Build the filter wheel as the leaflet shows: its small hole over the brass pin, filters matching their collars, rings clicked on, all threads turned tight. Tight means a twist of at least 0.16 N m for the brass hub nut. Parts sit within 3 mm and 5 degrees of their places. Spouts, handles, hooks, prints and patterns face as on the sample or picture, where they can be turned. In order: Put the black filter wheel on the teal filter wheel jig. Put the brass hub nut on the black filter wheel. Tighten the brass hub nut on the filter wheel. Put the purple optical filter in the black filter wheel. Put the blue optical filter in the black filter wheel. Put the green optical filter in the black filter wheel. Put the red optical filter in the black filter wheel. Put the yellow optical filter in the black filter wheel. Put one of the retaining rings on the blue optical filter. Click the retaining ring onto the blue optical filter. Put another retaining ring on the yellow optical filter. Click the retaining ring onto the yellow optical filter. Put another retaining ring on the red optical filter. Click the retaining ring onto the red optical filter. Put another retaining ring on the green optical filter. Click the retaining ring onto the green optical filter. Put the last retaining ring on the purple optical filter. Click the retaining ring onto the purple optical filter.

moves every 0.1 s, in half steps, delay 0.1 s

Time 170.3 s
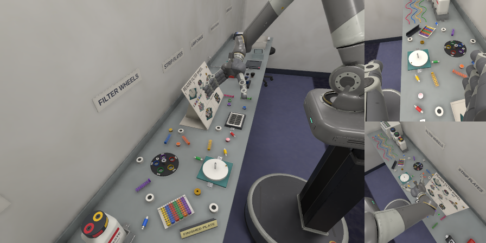C538 R540608437457553427417509555152t500408676i530590678m500590678r470590678e618499441

hold
Ri500503499r500503499
Ri500513494r500513494
Ri500520490r500520490
Ri500527483r500527483
Ri500521485r500521485
Ri500513490r500513490
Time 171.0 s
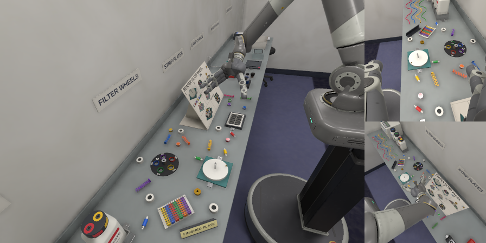C538 R540608437457553427417509555152t500407676i530618663m500590678r470618663e618499441

Ri500507494r500507494
hold
Rt500501500m500499500
R487498501t500509500m500491500
R467494504501496502500t500512500m500488500
R443490507499492503500t500511499m500489499
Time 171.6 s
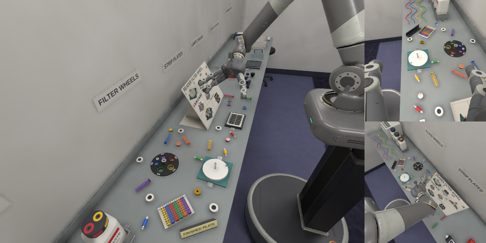C538 R538608437457553427417509555147t500413677i530625657m500584679r470625657e616499442

R419486511500490504500t500509499m500490499
R403482511501490506500t500507500m500491500
R396482511501488506500t500507500m500495500
R394480512500488507500m500499500
R394480512500488507500t500504501i500497503m500485501r500497503
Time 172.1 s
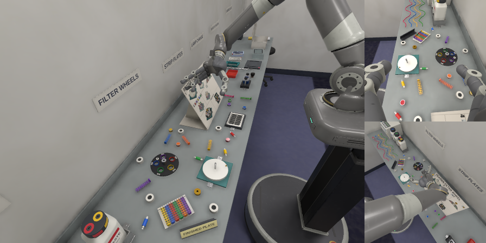C538 R514604440464552423411505545121t500426676i530625657m500570678r470625657e603511449

R399480512500490507500t500499500i500500501m500498500r500500501
R401482512500490507500t500501500m500499500
R416484510500492504500t500502499m500506499
R438490506499496503500i500501499r500501499
R464494503
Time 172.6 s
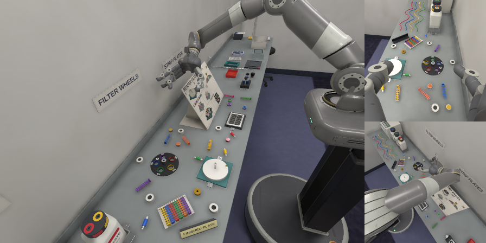C538 R488599443470551419406501535115t500428676i530623658m500567678r470623658e587527453

R487498501499500503500m500501500
Ri500502498r500502498
R501500502
hold
hold
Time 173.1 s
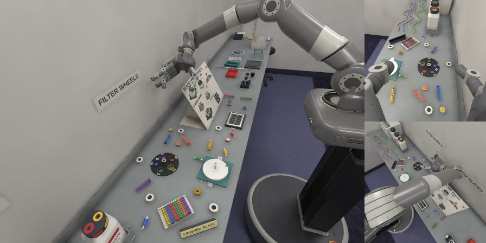C538 R485598444470550419406500534116t500429676i530623659m500568678r470623659e586529454

R494496490t500505500i500502498m500494500r500502498
R487496475503502501500t500512500m500488500
R479512459504500500500m500488500
R474530450504498500500t500508500m500488500
R467544447506498501500t500505500m500488500
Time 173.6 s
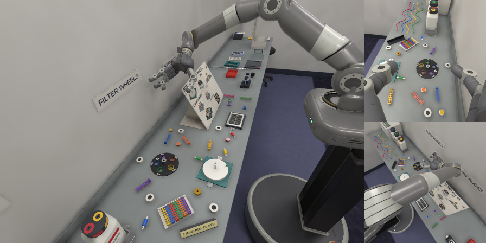C538 R482600437470552420406500534094t500439676i530622660m500557678r470622660e583529450

R468552445507500500500t500505500m500488500
R469558444507500500500t500507500m500488500
R470560445507498500500t500509500m500488500
R470566448507498500500t500510500m500488500
R471566450507500500500t500512500m500488500
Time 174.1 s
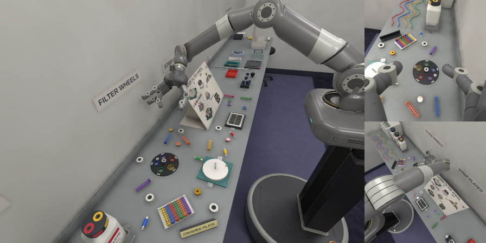C538 R473616422472556422405498532068t500448676i530622660m500539678r470622660e575535444

R473568453507500500500t500512500m500495500
R474568455507500500500t500512500m500495500
R475572457507500500500t500512500
R477574460508500502500t500503499m500494499
R479576463508498502500t500512497i500499500m500480494r500499500
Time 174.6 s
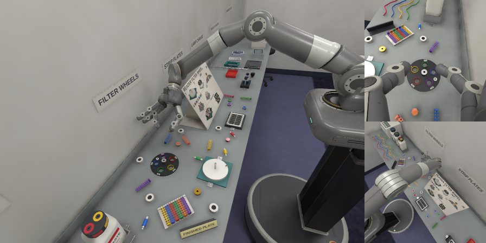C538 R465636409473561426405496531041t500464676i530622660m500529678r470622660e566545439

R480576465507498500500t500502500i500503497m500499500r500503497
R484578470507500500500t500511498i500502499m500490497r500502499
R486578474507500500500t500500501i500505496m500510503r500505496e475546475
R489576479507500500500i500504496r500504496
R490572485506500501500
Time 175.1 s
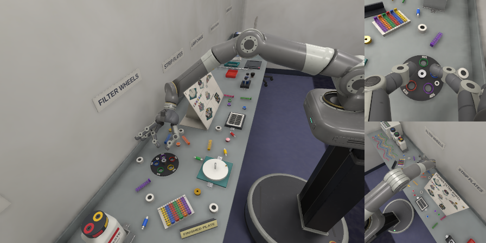C538 R461658400475566429404494529027t500471675i530622659m500522677r470622659e559559433

R495558492504500502500m500504501
R498542497
R499520498503502501500
hold
hold
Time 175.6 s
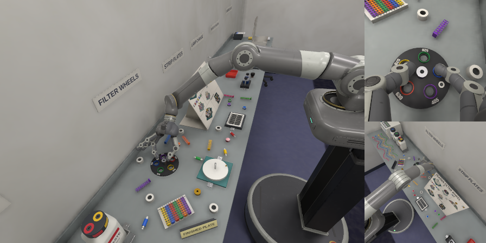C538 R459670399474568431405493529035t500470675i530624657m500528678r470624657e557566432

R501500502
hold
hold
R503506501500498500500
R507514503
R504518502
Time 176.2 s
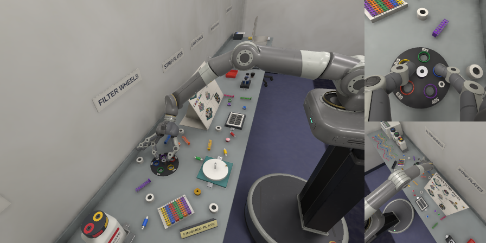C538 R460671399475568431404493528035t500470675i530624657m500528678r470624657e557567432

R501518502
R500518500
R500516500t500503500m500496500
R500512500t500504500m500495500
R500508500m500495500
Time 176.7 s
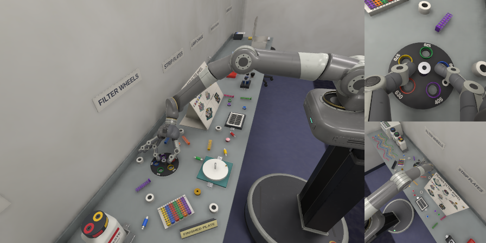C538 R460676399475568431404493528032t500471675i530624657m500526678r470624657e557571433

Rt500504501m500495500
Rt500504501m500495500
Rt500504500m500495500
Rt500506500m500495500
R500500500t500501500m500499500
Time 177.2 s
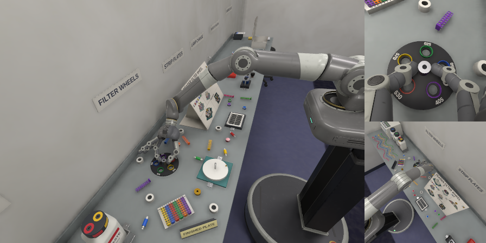C538 R460676399475568431404493528020t500476676i530624657m500519679r470624657e557571433

Rt500509497i500497503m500486495r500497503
R500498500t500517492i500493506m500473487r500493506
R502482499t500524489i500493506m500465481r500493506
R503460498502504499500i500492506r500492506
R514448496508514497500t500523490i500492506m500466482r500492506
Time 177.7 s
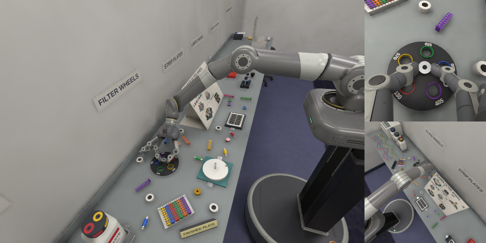C538 R460672399474569432405493530015t500478675i530617663m500517677r470617663e557566433

R528448492513522494500i500492506r500492506
R539452487515528493500i500492505r500492505
R544460487513530494500i500492505r500492505
R548468486510532494500i500492505r500492505
R548472486507534493500i500492505r500492505
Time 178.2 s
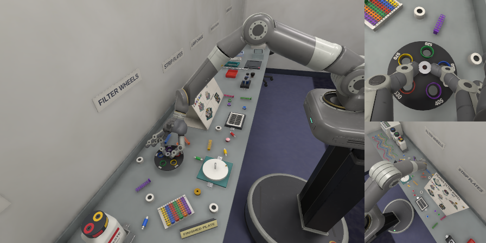C538 R470661396461577450416493554015t500478675i530605672m500517677r470605672e566537428

R548478486507534493500
R546482487507532496500
R544484487503532498500e533454496
R541488491502532496500e531468516
R534500490502526496500e526498560
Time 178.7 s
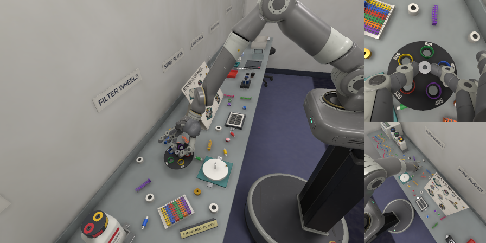C538 R483656393451581468437493578015t500478675i530599675m500517677r470599675e576522427

R524500492501518497500e525524596
R519496497499514498500e525534596
R519494497499512498500e522534576
R520492490500514500500e517534565
R525490491500524500500e516528551
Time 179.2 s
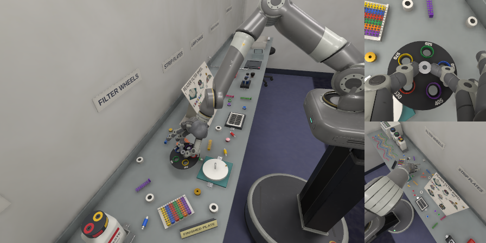C538 R489656391448582477451493587015t500478675i530599675m500517677r470599675e582530450

R532490491498532501500e512522535
R535492488499534503500e503516517
R534492486499534503500e496508500
R535496488498536501500e489502490
R533496489499536503500e484498479
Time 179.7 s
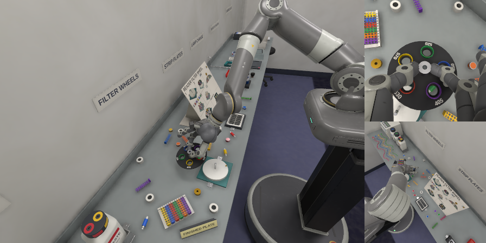C538 R498653389442581494481494598015t500478675i530599675m500517677r470599675e583534454

R533496489499534503500e481498470
R532496487501534502500e478492462
R530498488502536503500e473492453
R531500490500536504500e471494447
R529500489500534504500e472492444
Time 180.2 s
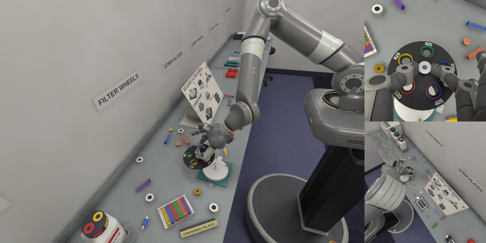C538 R506653386440579514515494599015t500478675i530599675m500517677r470599675e577532444

R527498490503530505500e473496446
R522500493502524503500e479496452
R514500496501518502500e487496464
hold
hold
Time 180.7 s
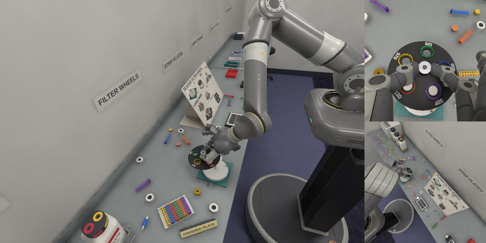C538 R511653385442577527535494594015t500478675i530599675m500517677r470599675e572531434

hold
hold
R506500499503508501500
R513502494503516501500
R518504491502520503500
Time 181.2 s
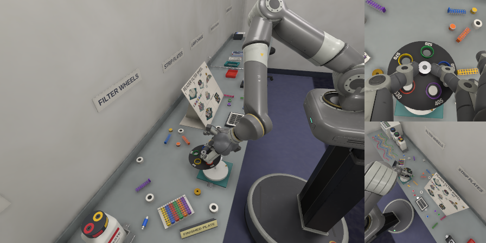C538 R512653385443576531540493591015t500478675i530599675m500517677r470599675e571531431

R522504491503524505500
R524506490503530505500e477506441
R524508490503532505500e478510438
R524510490503532505500e480510435
R524510490504532507500e484510432
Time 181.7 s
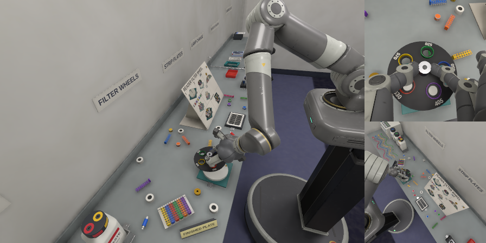C538 R519655382450572548564493577015t500478675i530599675m500517677r470599675e565532415

R522512491505530504500e485514439
R520512490505528504500e487516445
R513510494504522502500
R508512497503514501500
R504512500
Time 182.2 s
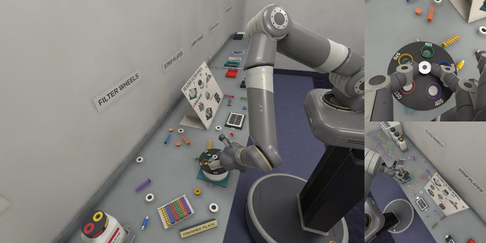C538 R524659381461569561580493560015t500478675i530599675m500517677r470599675e562536402

R502510499
R502508499
R500510500
R500512500
R500514500
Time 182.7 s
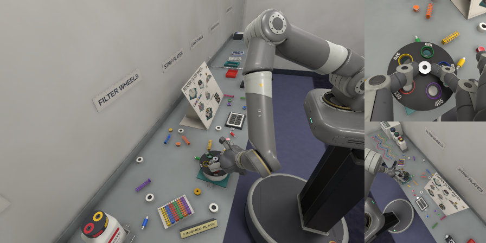C538 R524662380461569561580493559015t500478675i530599675m500517677r470599675e560538401

R501518502
R501520502
R501522502e490520499
R501520502e490522499
R501518502
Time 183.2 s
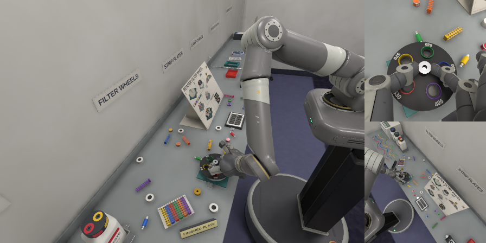C538 R524667380461569561580493559015t500478675i530599675m500517677r470599675e558543400

R501514502
R499510503
R499508503
R501508502
R501506502
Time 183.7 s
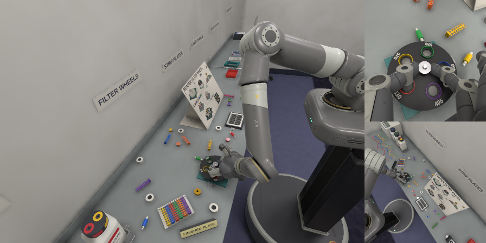C538 R524671380461569561580493560015t500478675i530599675m500517677r470599675e557545399

R499506503
R499504503
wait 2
Rt500512496m500482493
Rt500499500m500499500
Rt500498500m500501500
Rt500498500m500502500
Rt500497500m500503500
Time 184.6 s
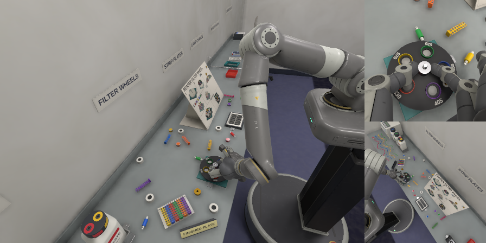C538 R524671381461569561580493560020t500476676i530599675m500519678r470599675e557546399

Rt500493500i500507496m500509500r500507496
Rt500492500i500514491r500514491
Rt500496500i500515491r500515491
Ri500514490r500514490
Ri500512490r500512490
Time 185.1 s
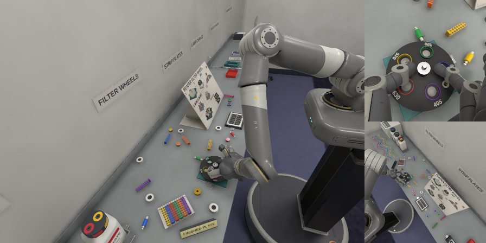C538 R524672381461569561580493559035t500470676i530613667m500528678r470613667e557546399

Ri500509492r500509492
Ri500506495r500506495
R500488500
R500466500i500502499r500502499e511476507
R500456500500494500500e515466517
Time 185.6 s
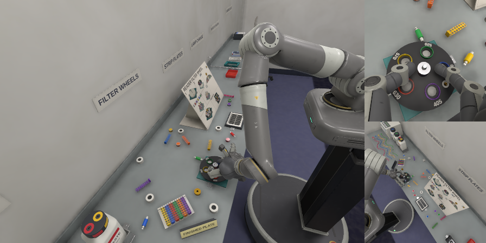C538 R524670381461569561580493560035t500469676i530624657m500528678r470624657e558543400

R500458500500484500500e517464523
R499470498500474500500t500498500m500503500e515470528
R498482497500466500500e512480535
R495488496498462501500m500502500e510486539
R494492494498462501500e509488544
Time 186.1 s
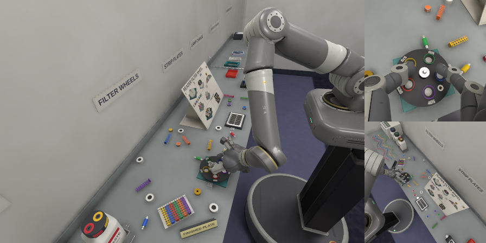C538 R523661380448569550565493576039t500468676i530624658m500530678r470624658e562536408

R493492493497462499500e511492547
R493494493499464498500e512494549
R491496494499464498500e513496555
R490498492496462498500
R487498491497462495500
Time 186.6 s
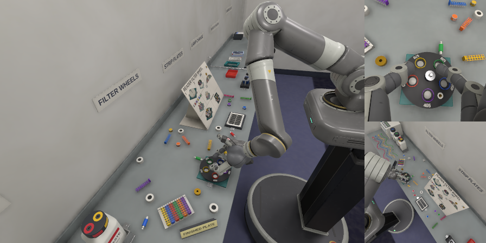C538 R521659377435570528534494594040t500468676i530623658m500531678r470623658e566534423

R487498491497464495500
R489500490497464495500
R486502490497462495500
R485502491497462492500e525498555
R485502491499464491500
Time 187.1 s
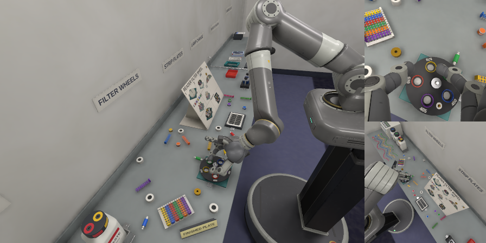C538 R517660374433574503498495600040t500468676i530623658m500531678r470623658e572533437

R483502487499464491500
R482502486500464488500
R482504486501464487500
R480506487501466487500
R479506485504466483500
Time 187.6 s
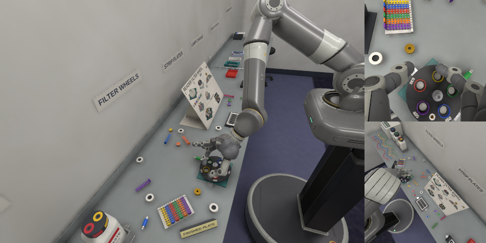C538 R513661369444581482464496593040t500468676i530623658m500531678r470623658e576528439

R479508482507466481500
R481506481507474484500
R487502487505484490500
R493502493505490492500
R496504493505490492500
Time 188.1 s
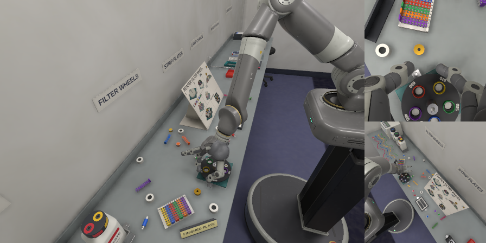C538 R508663365460588474442497581040t500468676i530623658m500531678r470623658e575519418

R492504491503490493500
R492504491504492495500
R491502494506492494500e507490391
R490502492506492491500e510496380
R489502486508490490500e508504396
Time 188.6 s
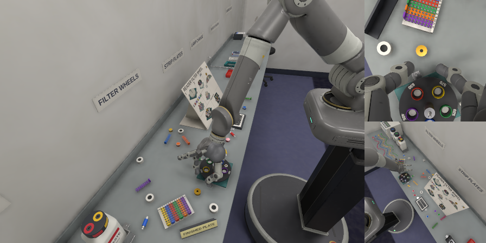C538 R506664363468591474435499576040t500468676i530623658m500531678r470623658e576516393

R489504490511490491500e504510420
R490508495511492491500e499516439
R488512489513490487500e495526435
R483516480519486481500
R480522475524488478500
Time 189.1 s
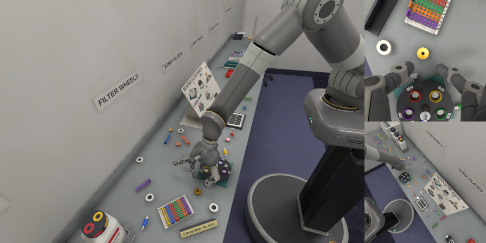C538 R503666360481596481427499569040t500468676i530623658m500531678r470623658e576522372

R481524477526492477500
R486524485523494481500
R490522492518498487500
R497516495509500492500
hold
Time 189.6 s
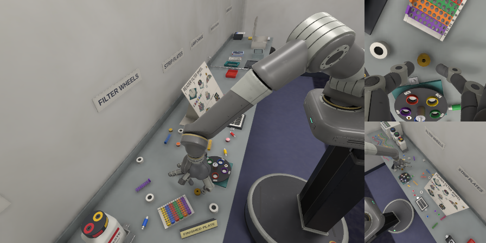C538 R499672356500600500423500564040t500468676i530623658m500531678r470623658e573538355

R500502500
hold
hold
R502504499
R502510499498498501500
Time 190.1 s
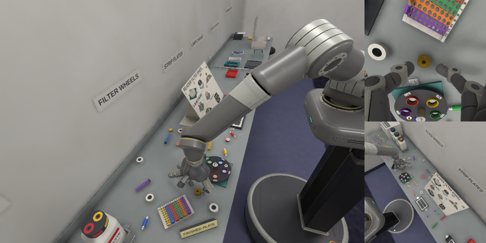C538 R499673355500600500423500564040t500468676i530623658m500531678r470623658e573538355

R501516497
R500520500
R500518500
R500514500t500504500m500496500
R501512502t500505500m500495500
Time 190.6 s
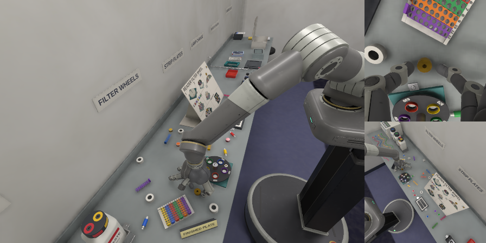C538 R499677355500600500423500564039t500468676i530623658m500530678r470623658e571541355

R501510502t500505500m500495500
Rt500505500m500495500
Rt500505500m500495500
Rt500505500m500495500
Rt500501500m500499500
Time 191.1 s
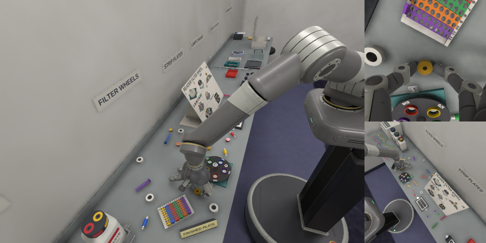C538 R499678355500600499423500564027t500473676i530623658m500524678r470623658e571541356

Rt500506498i500499500m500491497r500499500
Rt500511496i500496504m500483494r500496504
R501502502t500514495i500493506m500479492r500492506
R499486503503498501500i500492506r500492506
R502464503503494501500t500514495i500492506m500479492r500492506
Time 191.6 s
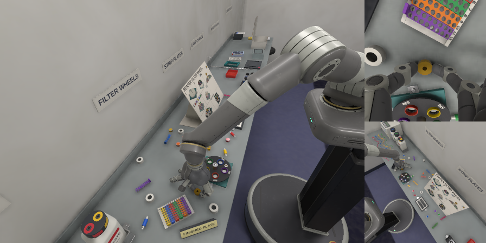C538 R499678355500600500423500563024t500475675i530617663m500522678r470616664e571541355

R508444509500486500500i500493505r500492505
R515436517498476501500i500493504r500492505
R525438529500470500500i500495503r500493504
R534442540502468499500i500495503r500493504
R541450547502468499500i500494503r500494503
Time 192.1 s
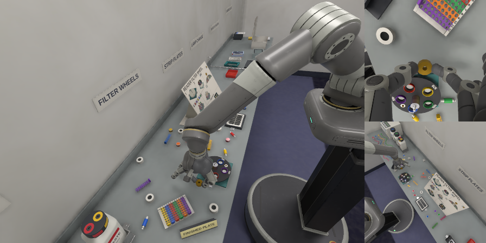C538 R504663360499600500412499547023t500475675i530606671m500521678r470605672e578525362

R546460554499468498500r500495503
R549472559499468498500i500496502r500496502
R551482558501468497500i500495502r500496501
R548496555502470499500
R545510550502474499500i500496502r500497501
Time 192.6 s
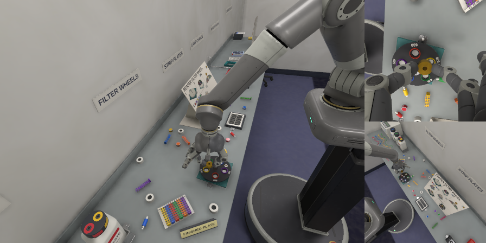C538 R517655375499600500401499517023t500475675i530598675m500521678r470596676e585512374

R530522536501482497500
R514526519499486498500
R504516507500474500500
R503504501502462499500
R502500499502464499500
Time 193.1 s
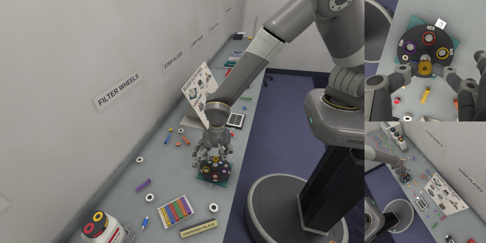C538 R523659382500600500400500493023t500475675i530596676m500521678r470594676e583512380

R500500500500474500500e500500504
R498500501500486500500
hold
hold
R499506498498502501500
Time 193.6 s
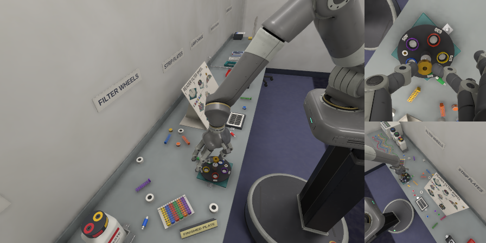C538 R523659382500600500403500476023t500475675i530596676m500521678r470594676e583512380

R497514499
R497514499
R499510498
R500508500
R501510502
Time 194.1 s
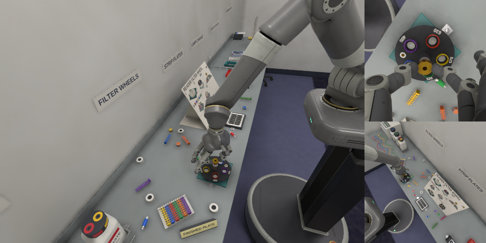C538 R522663381500600500403500477023t500475675i530596676m500521678r470594676e581514380

R500510500
R500508500
R500506500
R500504500
hold
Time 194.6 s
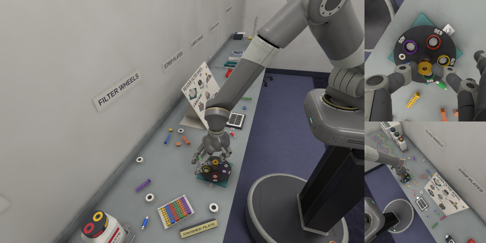C538 R522665382500600500403500477023t500475675i530596676m500521677r470594676e579515380

hold
R500502500500522500500t500516494i500499500m500477490
R500502500500546500500t500517494m500476490
R500502500500570500500
R500502500500588500500
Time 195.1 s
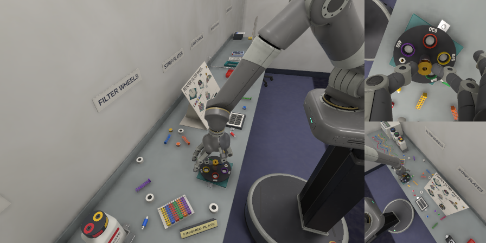C538 R522665382499600500400499509023t500475675i530594676m500521677r470594676e580515377

R500500500499596498500
R500500500499598498500
R500502500500598500500e509516450
R500500500500598500500
R500500500500598500500
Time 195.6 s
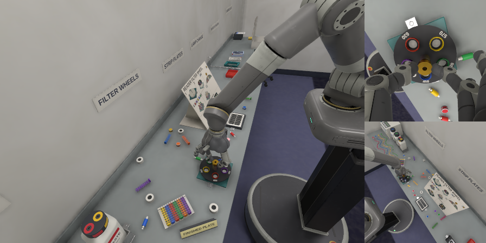C538 R523665382500600500449500586023t500475675i530594676m500521677r470594676e582519365

R500502500500598500500
R500500500500598500500
R500500500500596500500
R500502500500596500500
R500500500500598500500
